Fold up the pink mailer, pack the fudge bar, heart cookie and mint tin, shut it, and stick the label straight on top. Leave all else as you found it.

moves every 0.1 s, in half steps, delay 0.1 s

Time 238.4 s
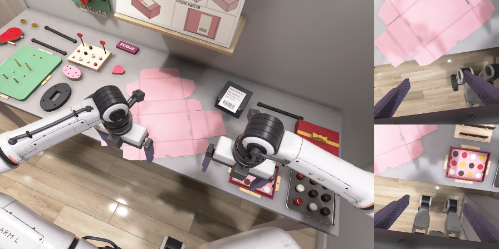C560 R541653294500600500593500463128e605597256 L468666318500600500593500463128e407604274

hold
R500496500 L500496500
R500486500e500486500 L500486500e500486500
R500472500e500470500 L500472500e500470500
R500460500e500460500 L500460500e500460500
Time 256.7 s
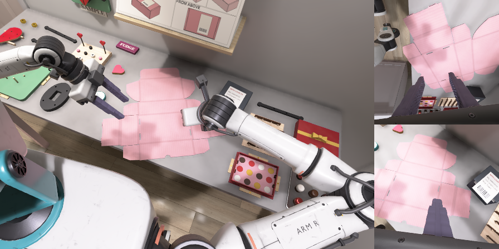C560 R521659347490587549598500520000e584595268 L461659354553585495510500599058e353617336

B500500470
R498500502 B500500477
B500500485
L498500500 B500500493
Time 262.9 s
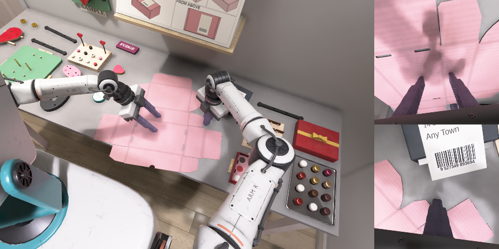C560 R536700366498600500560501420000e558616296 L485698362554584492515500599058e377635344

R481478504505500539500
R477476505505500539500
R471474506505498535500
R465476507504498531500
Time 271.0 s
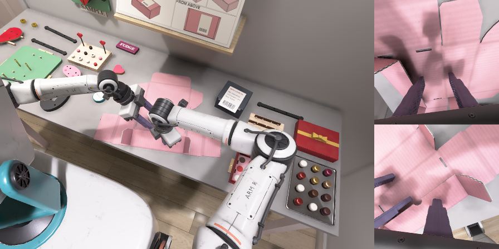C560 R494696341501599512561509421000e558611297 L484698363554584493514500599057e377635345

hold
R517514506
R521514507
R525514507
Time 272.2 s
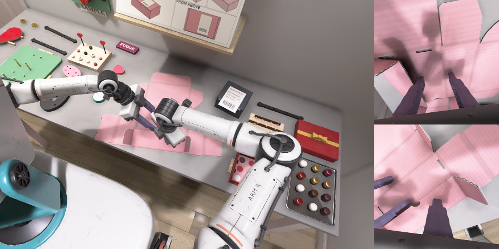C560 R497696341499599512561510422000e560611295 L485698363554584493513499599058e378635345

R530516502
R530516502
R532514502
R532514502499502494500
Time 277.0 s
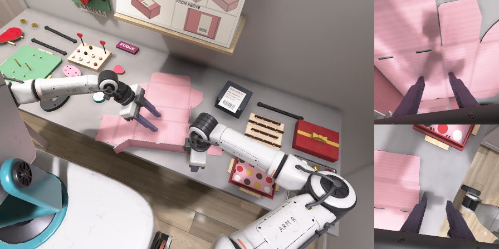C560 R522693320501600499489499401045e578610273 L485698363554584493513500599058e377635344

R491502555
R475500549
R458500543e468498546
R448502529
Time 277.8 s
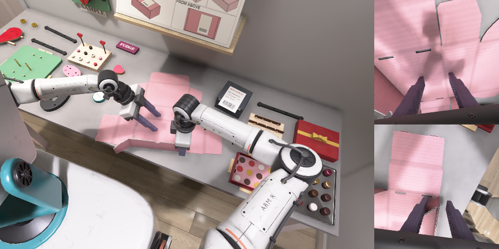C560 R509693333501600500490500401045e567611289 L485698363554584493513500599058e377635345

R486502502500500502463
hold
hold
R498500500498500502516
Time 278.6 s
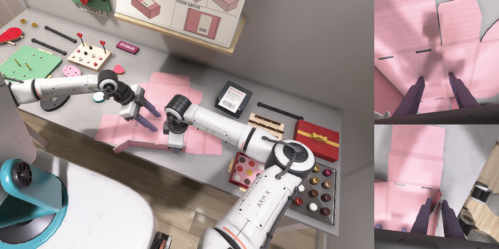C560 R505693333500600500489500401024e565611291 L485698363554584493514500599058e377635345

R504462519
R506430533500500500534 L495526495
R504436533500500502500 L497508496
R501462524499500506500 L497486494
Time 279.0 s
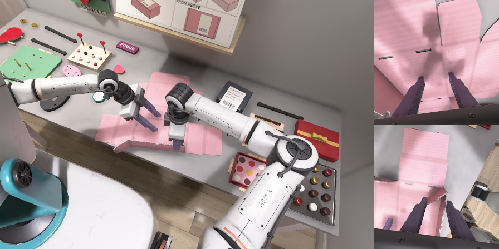C560 R506683338500600500489500401056e565607291 L485698363554584493514500599058e377635345

R499482524502500516500 L493468491
R498492528503500525500 L483452490502502500487
R498500532504500533500 L466442479501500504500
R495504538505500537500 L449434471501498508500
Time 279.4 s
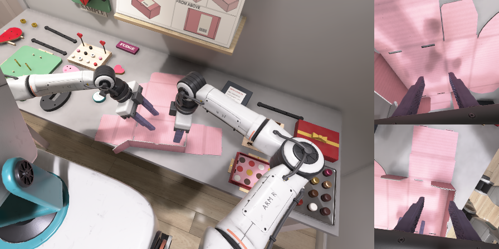C560 R505679343486599501490499401058e566607290 L482691361552585493514499599058e375632345

R486516545505500537500 L437442455502498518500
R475530551505500535500 L429458442501498526500e477458505
R464550556504500531500 L428472434502496533500e491460509
R460562557503500525500 L431480426503496535500
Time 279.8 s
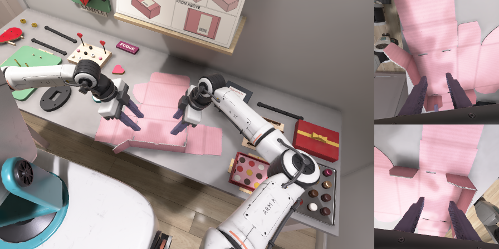C560 R502684354460592504490499401058e568615287 L468679350539592496512500599045e368624346

R465564548504500519500 L438490417503498535500
R477562535504502513500 L447496410502500533500
R493558519503502508500 L454500405502500531500
R503550506 L458504408502500529500
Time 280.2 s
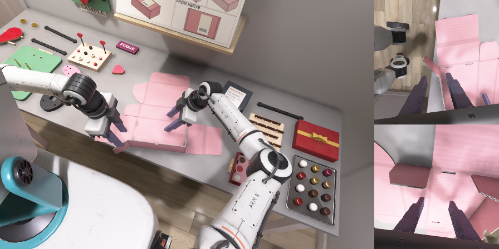C560 R495697363448585505490499401058e560625291 L456677332516599499510499599045e371619348

R506534501 L469506431501500522500
R508534499499500496500 L479512459500500516500
L489520478499500510500
L494526487497500506500
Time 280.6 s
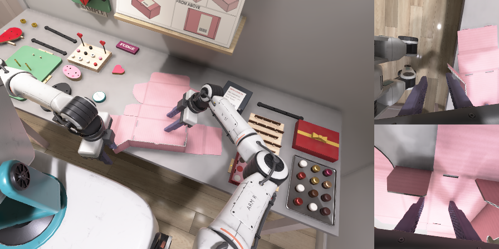C560 R495698363446584506490500401058e558628291 L450679319502600501510499599045e381620351

L497518496497500504500
L500508500
L502502502
hold
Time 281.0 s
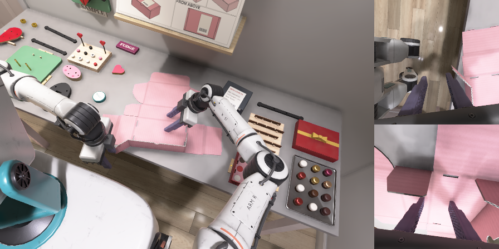C560 R495698363446584506490500401058e558628291 L449682317500600500510500599045e382622351

hold
hold
L501502506
L503502508
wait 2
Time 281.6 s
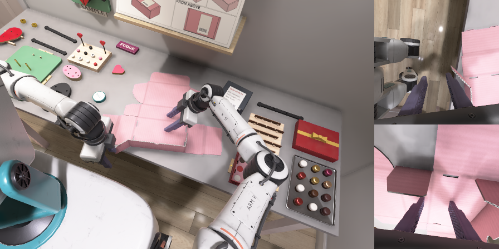C560 R495698363446584506490500401058e558628291 L449682318500600500510500600045e382622351

hold
L499536504
L497566504
L497558510
L499530520
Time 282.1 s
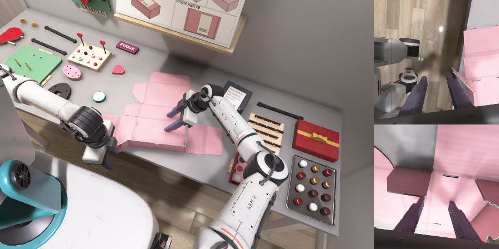C560 R495698363446584506490500401058e558628291 L449689318500600500510500600045e381626349

L501512534
L502506549
L504502561e481478504
L507500568
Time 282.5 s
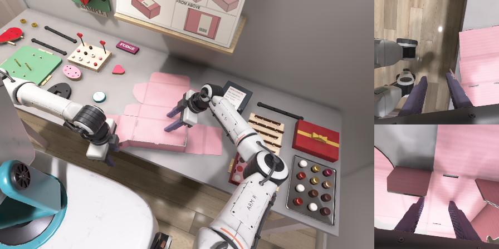C560 R495698363446584506490500401058e558628291 L449693324500600500510500600045e378626348

L519500567
L532502561
L548502545
L561502528
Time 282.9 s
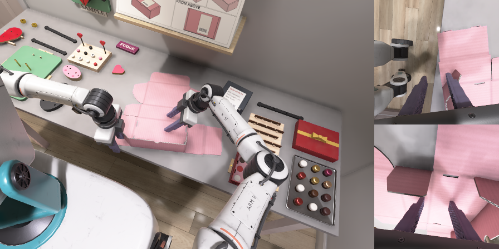C560 R495698363446584506490500401058e558628291 L452693337500600500510500599045e378623350

L564502501
L559502482500500500460
L547502484500500500460
L531502496500500498460
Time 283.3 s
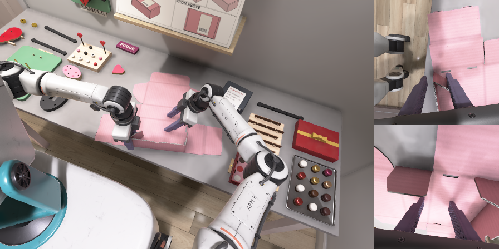C560 R495698363446584506490500401058e558628291 L465693338499600500510500600045e391624351

L516502502
L506502503500500500500
L502502502500500502472
L500502502498500500515
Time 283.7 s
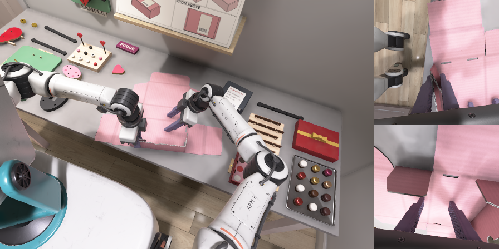C560 R495698363446584506490500401058e558628291 L469692337500600501510499600009e395624352

hold
hold
hold
L501496504
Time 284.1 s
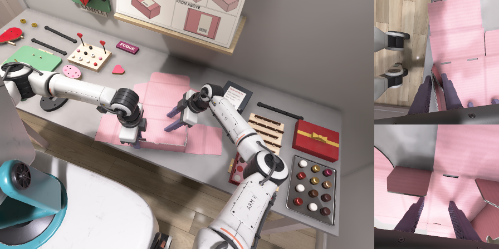C560 R495698363446584506490500401058e558628291 L469692337500600500510500600024e395624352

L503464521
L503434535500500500476
L501438536500502500500
L498460532500506500500
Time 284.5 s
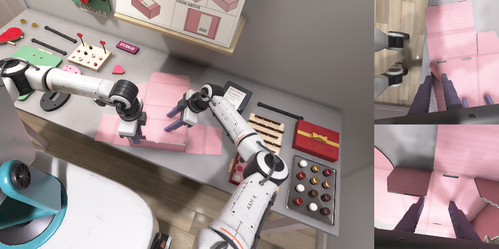C560 R495698364446584506490500401058e558628291 L469685340500600500510500600025e395620353

R505534493 L483480534500512502500
L471492536500520502500
L460498545500528500500
L453502552500534500500
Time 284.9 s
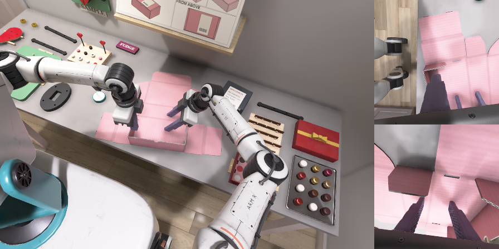C560 R495698364446584506489500401058e558628291 L465679347500600500519500598000e391616353

L450508558500536500500
L454514558500536502500
L462520559500536502500
L467526562500536500500
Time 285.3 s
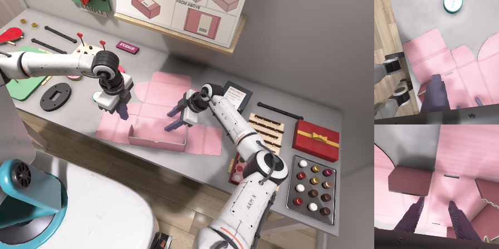C560 R495698364446584506489500401058e558628291 L455680359500600500544500590000e380615352

L467530564500536500500
L469532564500536500500
L469532564500536502500
L472530559500534502500
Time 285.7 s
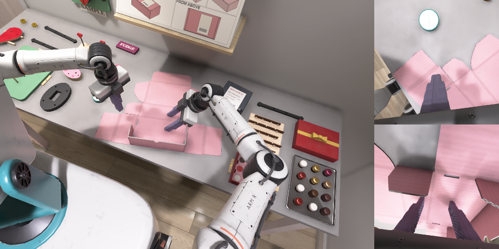C560 R495698364446584506489500401058e558628291 L448685372500600500566500575000e376615351

L483520538500522500500
hold
L502502502502500500500
hold
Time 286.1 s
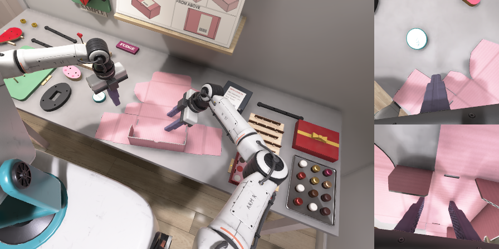C560 R495698364446584506489500401058e558628291 L443689380500600500578500563000e375616350

hold
hold
hold
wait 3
L507532509500502500500
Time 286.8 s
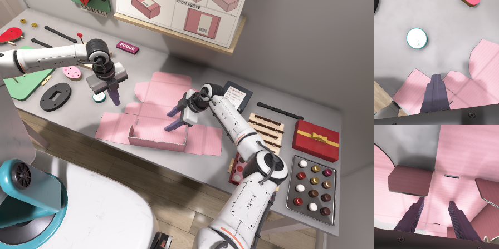C560 R495698364446584506489500401058e558628291 L443689380500600501577500563000e375616350

L512560516500506500500
L510560513
L507542507
L512524502
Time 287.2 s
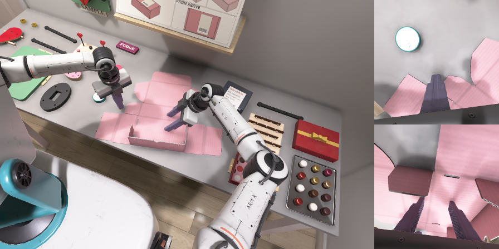C560 R495698364446584506489500401058e558628291 L445699382500600500579500561000e378619350

L518510498
L518502498499500496500
L512496500497500490500
L512490500495500477500
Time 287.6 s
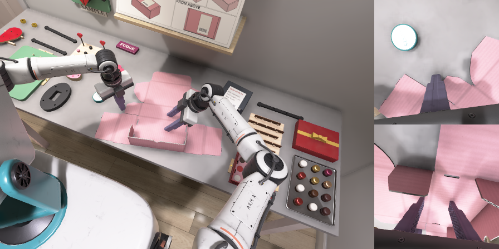C560 R495698364446584506489500401058e558628291 L446700382501600500579499562000e380621351

L514484500495500465500
L518478498495502461500
L522474499495502461500
L529474498495500465500
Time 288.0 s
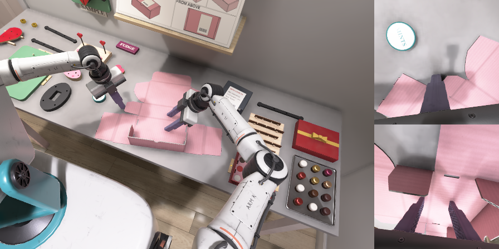C560 R495698364446584506489500401058e558628291 L447697382523597497577483561000e369621347

L537476497496500469500
L547478494
L549482494500500498500
L549486496501500510500
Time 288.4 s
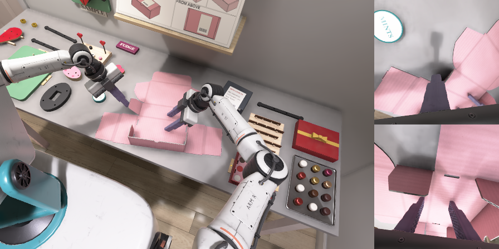C560 R496698364446584506489500401058e558628291 L455691380539592495573472562000e364622344

L547494496502500518500
L547504496501500522500
L545514496503500525500
L541524497504500527500
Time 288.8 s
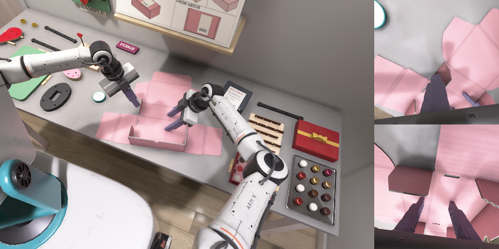C560 R496698364446584506489500401058e558628291 L465690379526597497577482562000e377621350

L534532499504500529500
L528540500504500529500
L522540501502500527500
L512526502502500516500
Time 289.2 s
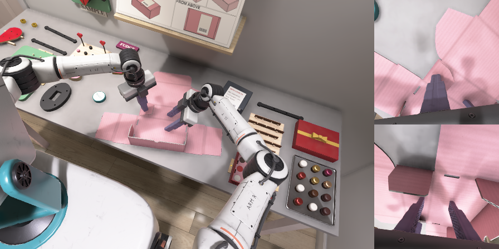C560 R496698364446584506489500401058e558628291 L472697378505600500579497561000e397621353

R503528492499498496486
R501504494 L504508503
R499476494501496494500 L504500503
R502460498505486491500 L502466500500502498500
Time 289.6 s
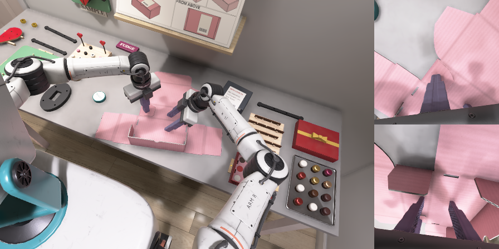C560 R496698363447585505490500401058e558628291 L472698379500600500579500561000e403621352

R510460501510478487500 L498430498500508500500
R514470502514472484500 L498432498500518500500
R518474502514470484500 L496458497500528500500
R520476503512470485500 L496472497500534500500
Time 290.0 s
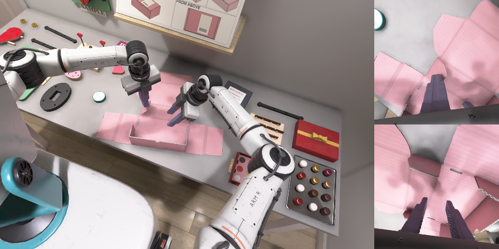C560 R498690364455589505507509401044e560622293 L472687378499600500585500553000e402615354

R516476502512468485500 L494476497500534500500
R516478502512468483500 L495478495500532500500
R518476502510470485500 L494480497500532500540
R518476502508468485500 L492486501498532500540
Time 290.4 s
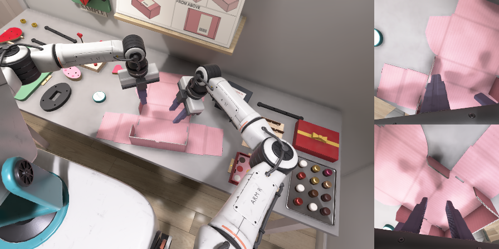C560 R502684364464593504532516407044e559617294 L471681377500600501595500530000e400612354

R518478502508468485500 L486494502498532500540
R518476502508468485500 L479500505500532500540
R518476502508468485500 L477500507500534500534
R516480504506470487500 L479500507500534500500
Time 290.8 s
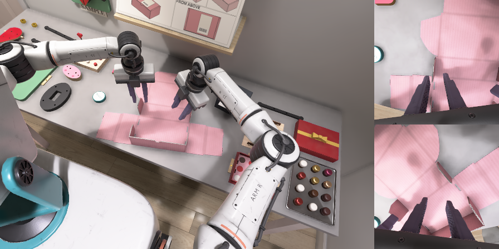C560 R506679365474597502555517418044e558612297 L468680378500600500600500506042e397611355

R516486504504470488500 L479502505500530500500
R516494504504468488500 L487502504500518500500
R518500504501466490500 L496502501
R520502505499466490500
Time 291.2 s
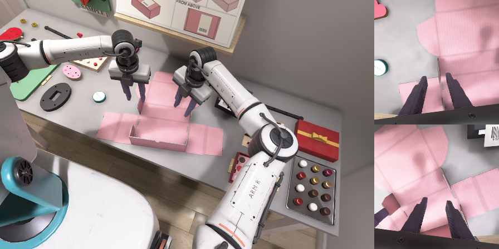C560 R509676366483598501574513435044e556608299 L464680379500600500599500488044e393611355

R517502506499466490500 L500502500500500502500
R517502506499466490500
R517502506497464492500 L500500500
R519502507497464492500
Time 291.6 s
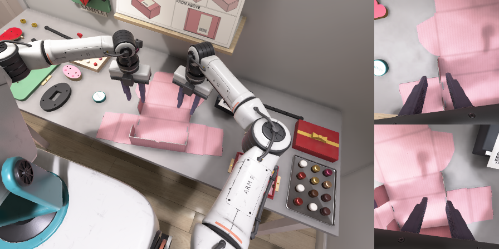C560 R513677367490599496590507456044e552607301 L464680379499600500599501488044e394611355

R517502506497464492500
R517502506497466492500
R518502504497468494500
R512500504497480496500 L500500500
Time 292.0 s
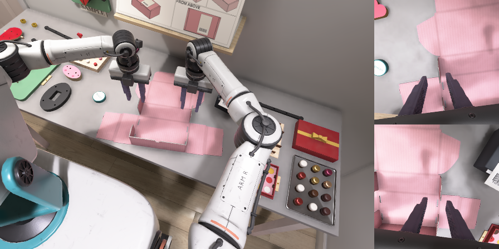C560 R517677368498600492598501482044e548606304 L464680379499600500599501488044e394611355

hold
hold
hold
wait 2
R498500498 L498498498
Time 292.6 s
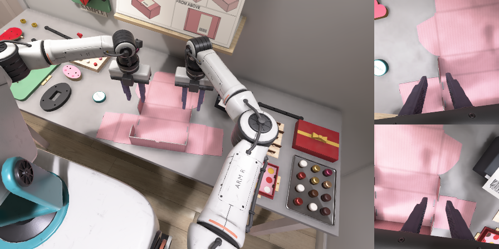C560 R518677369500600491599499487044e546605305 L464680379499600500599501488044e394611355

hold
R500500498
hold
hold
